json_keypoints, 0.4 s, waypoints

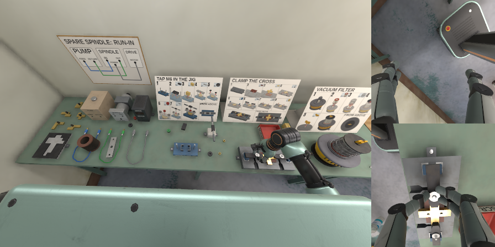R 357 -390 934, 3 -3 -100, 100 0 3, 13, tips 0 -15 145, 12 13 145, -12 17 147. L 108 330 832, 0 0 -100, -64 -77 0, 126, tips 0 75 145, 12 -74 147, -12 -74 147. Base. Camera 120 2 1609, 54 2 -84, 3 -100 0
{"right": {"points": [353.2, -386.4, 1053.6, 340.3, -390.2, 933.2, 372.9, -390.2, 934.1], "thumb": [0.0, -15.0, 145.4], "index": [11.5, 12.9, 145.5], "middle": [-11.5, 16.6, 146.7]}, "left": {"points": [108.2, 330.0, 952.3, 61.2, 274.0, 832.3, 155.0, 385.9, 832.2], "thumb": [0.0, 75.1, 145.5], "index": [11.5, -74.1, 146.5], "middle": [-11.5, -74.1, 146.5]}, "base": [0.0, 0.0, 0.000]}

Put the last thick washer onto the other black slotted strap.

{"right": {"points": [353.7, -384.9, 1053.5, 338.6, -390.0, 933.2, 374.3, -390.1, 934.0], "thumb": [0.0, -17.3, 145.6], "index": [11.5, 14.9, 145.5], "middle": [-11.5, 18.7, 146.8]}, "left": {"points": [108.6, 329.3, 952.5, 61.6, 273.3, 832.6, 155.4, 385.2, 832.5]}, "base": [0.0, 0.5, 0.000]}
